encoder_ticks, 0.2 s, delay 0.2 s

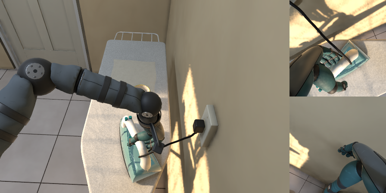R joints 154 7 -96 62 -65 100 -123, 383 21 1421, 0 0 -100, 100 0 0, 96, tips 15 -12 123, 21 106 124, 4 106 125, -13 107 122, -28 104 102. L joints -41 120 21 82 105 -69 22, 398 441 1035, -55 1 -84, -80 -30 52, 56, tips 15 -12 124, 21 -84 125, 4 -81 125, -12 -82 122, -27 -85 109. Torso joints 802. Camera 404 78 1653, 0 68 -73, 100 3 4
3801,2122,954,2756,1311,3183,643,96,15,-12,123,21,106,124,4,106,125,-13,107,122,-28,104,102,1577,3413,2281,2981,3243,1267,2293,56,15,-12,124,21,-84,125,4,-81,125,-12,-82,122,-27,-85,109,802

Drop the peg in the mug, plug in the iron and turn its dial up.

3800,2121,953,2754,1310,3182,642,96,15,-12,123,21,106,124,4,106,125,-13,107,122,-28,104,102,1479,3468,2320,2852,3304,1232,2185,49,15,-11,125,21,-70,124,4,-82,125,-12,-82,122,-27,-85,109,802
